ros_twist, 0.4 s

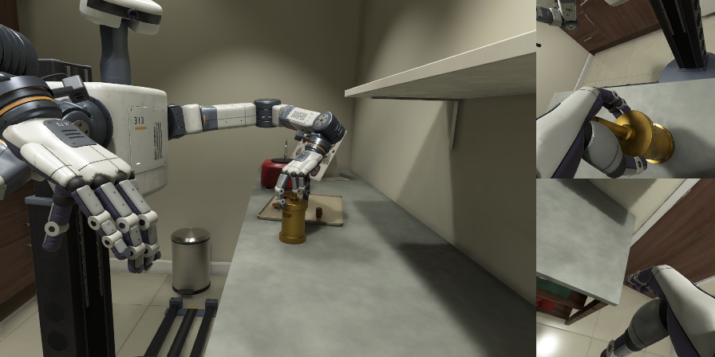R 341 -470 1000, 0 0 -100, 100 0 0, 96, tips 15 -12 123, 21 106 124, 4 106 125, -13 107 122, -28 104 102. L 481 127 914, 1 0 -100, 68 74 0, 67, tips 17 -4 124, 24 -86 125, 6 -86 125, -10 -42 56, -22 -42 51. Base. Camera 582 -774 1147, -19 96 -19, 98 20 3

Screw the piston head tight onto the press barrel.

right_twist: {linear: {x: 0.000, y: 0.000, z: 0.000}, angular: {x: 0.00, y: 0.00, z: 0.00}}
right_gripper: {position: 0.096}
right_thumb: {thumb_x: 0.000, thumb_y: 0.000, thumb_z: 0.000}
right_index: {index_x: 0.000, index_y: 0.000, index_z: 0.000}
right_middle: {middle_x: 0.000, middle_y: 0.000, middle_z: 0.000}
right_ring: {ring_x: 0.000, ring_y: 0.000, ring_z: 0.000}
right_little: {little_x: 0.000, little_y: 0.000, little_z: 0.000}
left_twist: {linear: {x: -0.001, y: 0.003, z: -0.005}, angular: {x: 0.00, y: 0.00, z: -2.01}}
left_gripper: {position: 0.052}
left_thumb: {thumb_x: 0.000, thumb_y: 0.000, thumb_z: 0.000}
left_index: {index_x: 0.000, index_y: 0.000, index_z: 0.000}
left_middle: {middle_x: 0.000, middle_y: 0.000, middle_z: 0.000}
left_ring: {ring_x: 0.000, ring_y: 0.000, ring_z: 0.000}
left_little: {little_x: 0.000, little_y: 0.000, little_z: 0.000}
cmd_vel: {linear: {x: 0.000, y: 0.000}, angular: {z: 0.000}}
